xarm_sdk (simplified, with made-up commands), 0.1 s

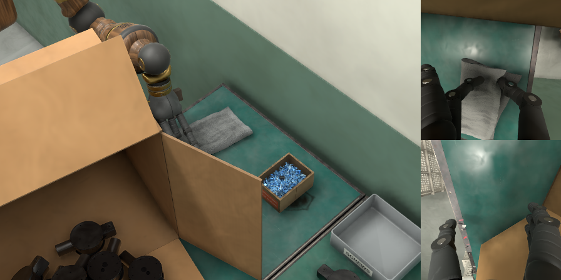R 661 -452 819, 0 0 -100, 0 100 0, 126, tips 0 -75 145, 23 74 147, 0 74 147, -23 74 147. L 540 283 777, 28 -15 -95, -95 9 -29, 24, tips 0 22 145, 23 -99 132, 0 -20 147, -23 -100 131. Camera 1477 -308 2166, -49 38 -79, 66 75 -6
right.set_servo_cartesian([660.7, -452.4, 819.4, -180.0, 0.0, -180.0])
right.set_gripper_position(850)
right.move_thumb(0.0, -75.3, 145.1)
right.move_index(23.0, 73.6, 146.7)
right.move_middle(0.0, 73.6, 146.7)
right.move_ring(-23.0, 73.6, 146.7)
left.set_servo_cartesian([540.1, 283.2, 776.9, -162.7, -6.8, -97.8])
left.set_gripper_position(164)
left.move_thumb(0.0, 22.1, 145.0)
left.move_index(23.0, -99.4, 132.0)
left.move_middle(0.0, -20.0, 146.6)
left.move_ring(-23.0, -100.5, 131.1)

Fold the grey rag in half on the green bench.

right.set_servo_cartesian([660.9, -452.6, 819.1, -180.0, 0.0, -180.0])
left.set_servo_cartesian([536.8, 283.4, 776.4, -162.8, -6.8, -97.8])
left.set_gripper_position(179)
left.move_thumb(0.0, 24.8, 145.6)
left.move_index(23.0, -103.4, 128.2)
left.move_middle(0.0, -20.7, 146.5)
left.move_ring(-23.0, -103.5, 128.1)
